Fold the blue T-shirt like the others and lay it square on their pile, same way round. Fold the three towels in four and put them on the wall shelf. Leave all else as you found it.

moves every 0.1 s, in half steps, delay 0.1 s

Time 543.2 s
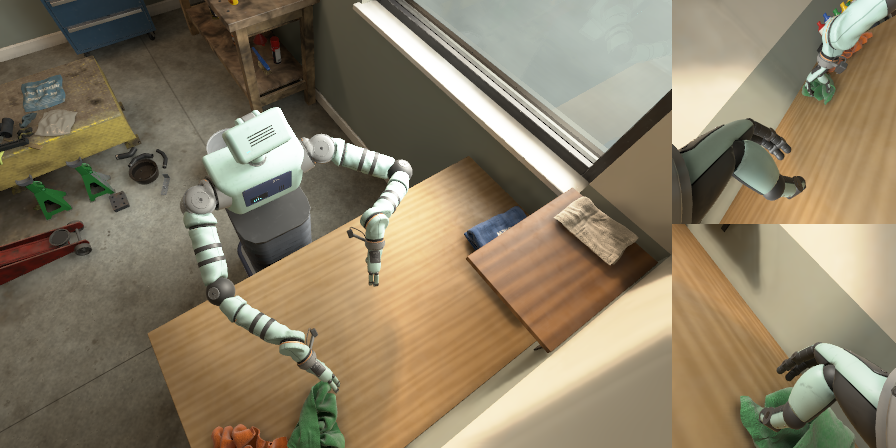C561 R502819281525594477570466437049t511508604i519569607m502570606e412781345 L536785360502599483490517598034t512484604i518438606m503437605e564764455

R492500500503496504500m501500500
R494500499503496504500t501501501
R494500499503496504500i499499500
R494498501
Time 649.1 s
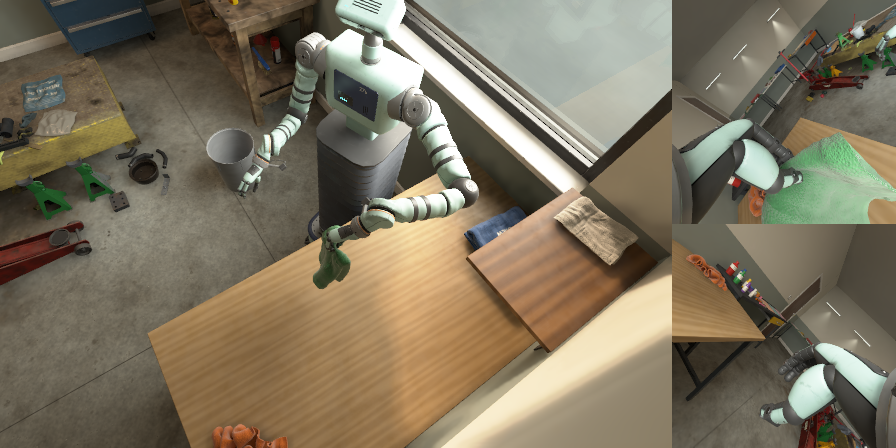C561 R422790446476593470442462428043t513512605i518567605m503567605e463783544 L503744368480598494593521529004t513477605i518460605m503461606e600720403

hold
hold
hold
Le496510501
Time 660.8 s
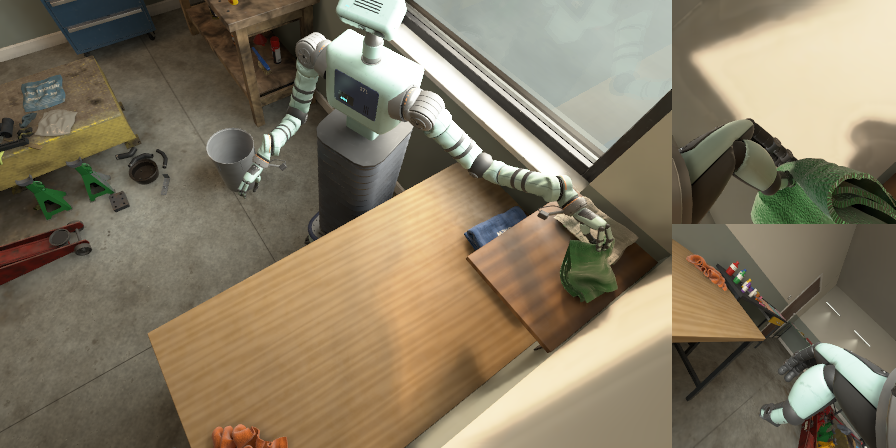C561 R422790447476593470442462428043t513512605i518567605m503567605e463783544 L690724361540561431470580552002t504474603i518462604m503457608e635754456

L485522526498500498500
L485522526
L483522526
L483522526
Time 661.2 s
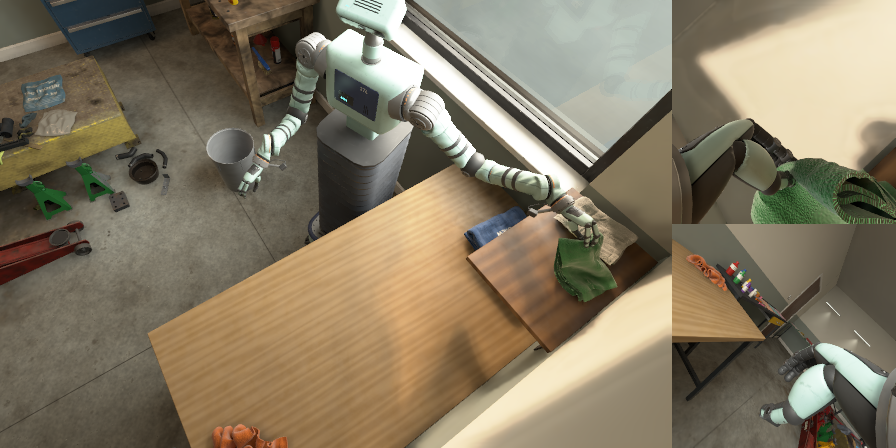C561 R422790447476593470442462428043t513512605i518567605m503567605e463783544 L687729366541559431470580551002t504474603i518462604m503457608e632760462

L485520526498502498500
L489510517
hold
hold
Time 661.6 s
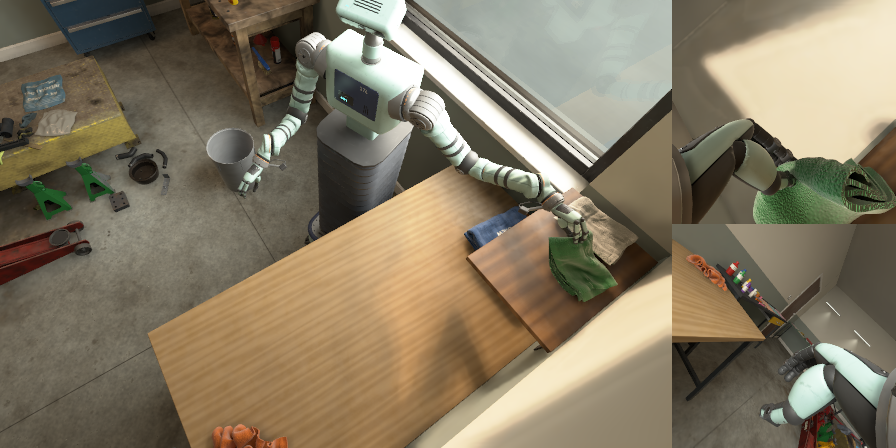C561 R422790447476593470442462428043t513512605i518567605m503567605e463783544 L685734371540559430471581551002t504474603i518462604m503457608e629764468

hold
hold
hold
L496496503
hold
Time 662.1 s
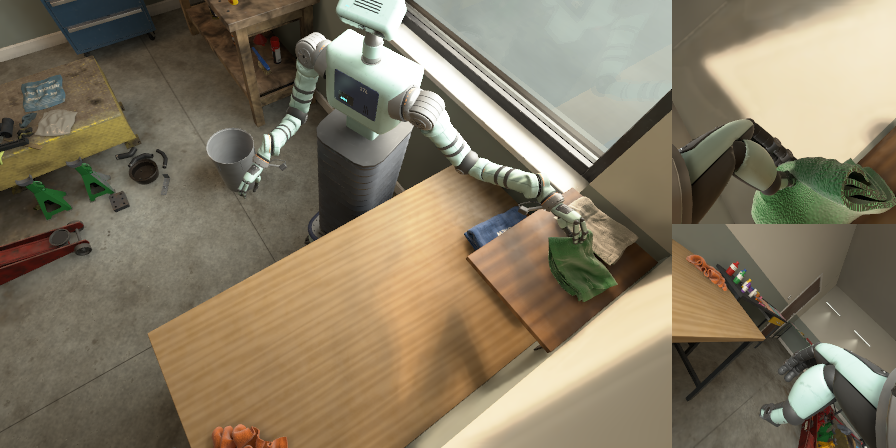C561 R422790447476593470442462428043t513512605i518567605m503567605e463783544 L685734371540559430471581551002t504474603i518462604m503457608e629764468

hold
hold
L492506510
L486518521
L485522526498500498500
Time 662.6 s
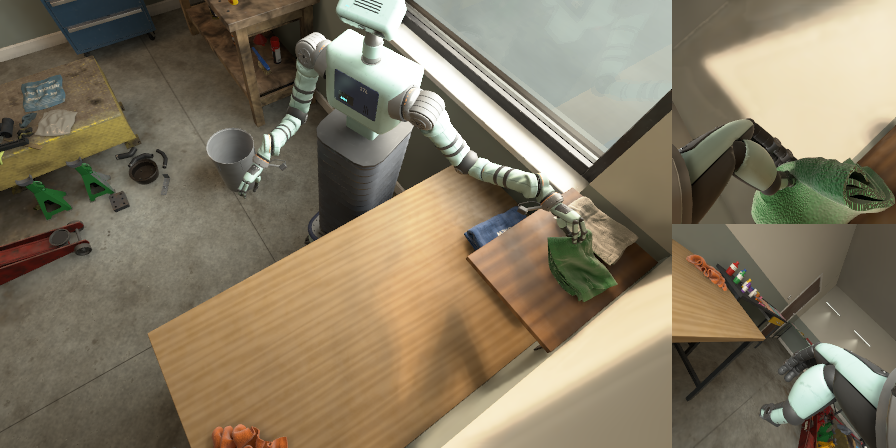C561 R422790447476593470442462428043t513512605i518567605m503567605e463783544 L684735372540559430471581551002t504474603i518462604m503457608e628765469

L484522524
L484522524498500498500
L486522523
L486524523498500500500
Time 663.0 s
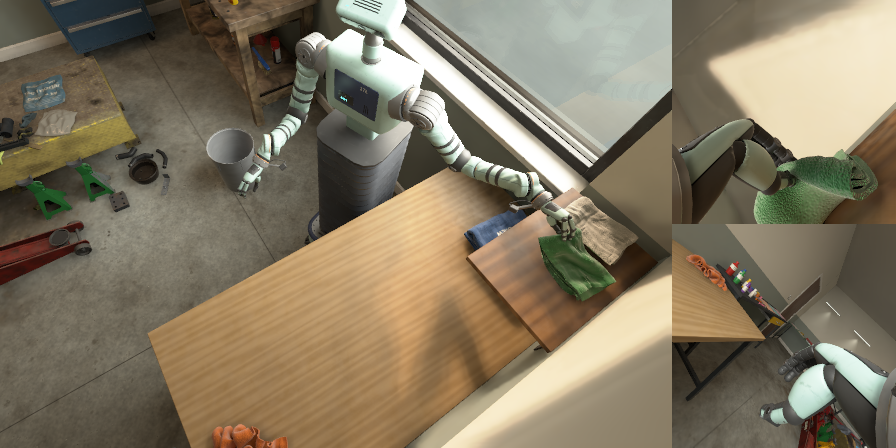C561 R422790447476593470442462428043t513512605i518567605m503567605e463783544 L681740377541557429472582550002t504474603i518462604m503457608e624769475

L484522524
L486520521498500498500
L488518519
L490518519498500498500
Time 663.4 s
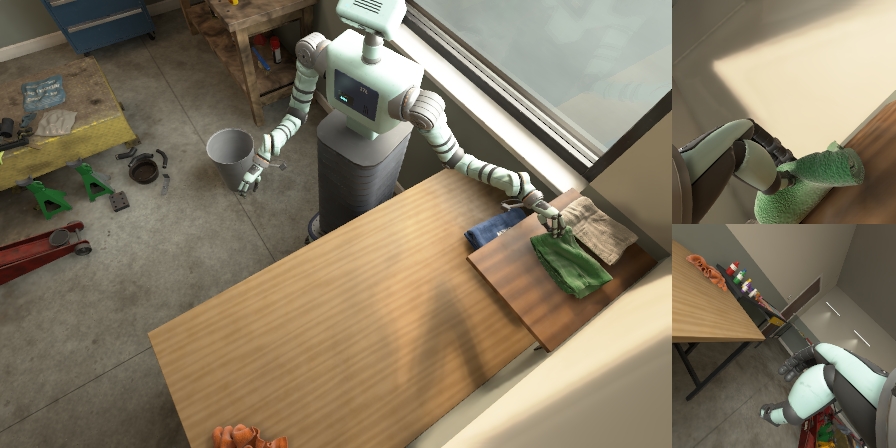C561 R422790447476593470442462428043t513512605i518567605m503567605e463783544 L678746382541556428472583549002t504474603i518462604m503457608e620772480

L489516517
L489514517498500498500
L489512517
L489514517
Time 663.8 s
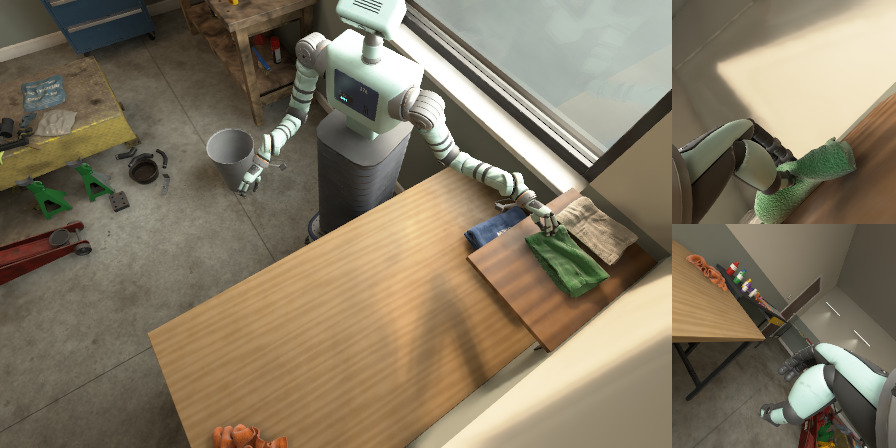C561 R422790447476593470442462428043t513512605i518567605m503567605e463783544 L676750385542555428473584547002t504474603i518462604m503457608e617774485

L489512517498500498500
L489512517
L491512514498502498500
L494508509
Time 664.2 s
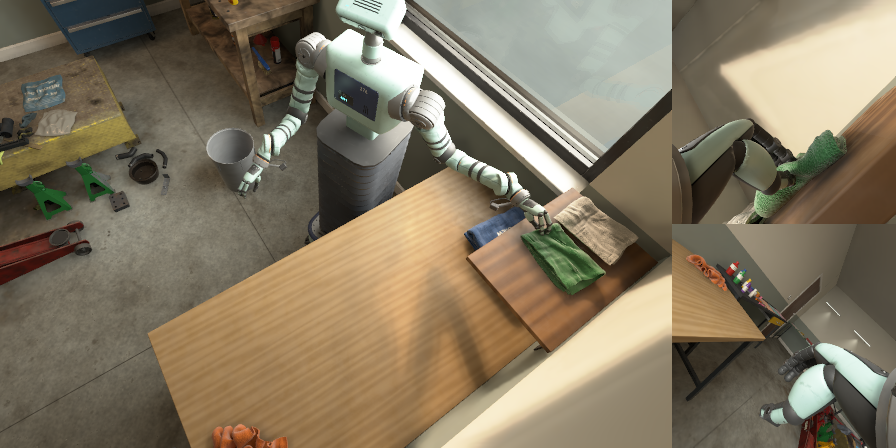C561 R422790447476593470442462428043t513512605i518567605m503567605e463783544 L674754389543554427473584546002t504474603i518461604m503457608e614775489

hold
hold
hold
L498496500t511474491i497514493m502512493
Lt509488497i499500499m501499496
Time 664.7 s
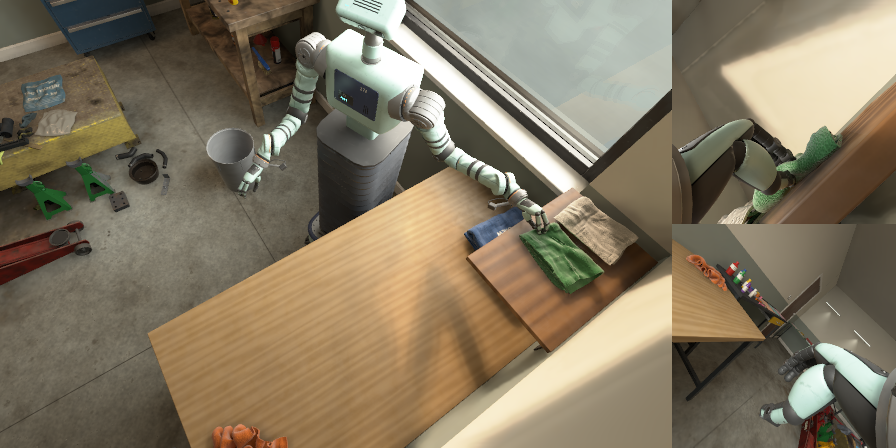C561 R422790447476593470442462428043t513512605i518567605m503567605e463783544 L674755390542553426474585546002t504474604i518461604m503457608e614775491

Lt509504500i500483502m501486499
Lt509509501i501477501m502482498
Lt509511501i499477499m502483498
Li499485498m501490499
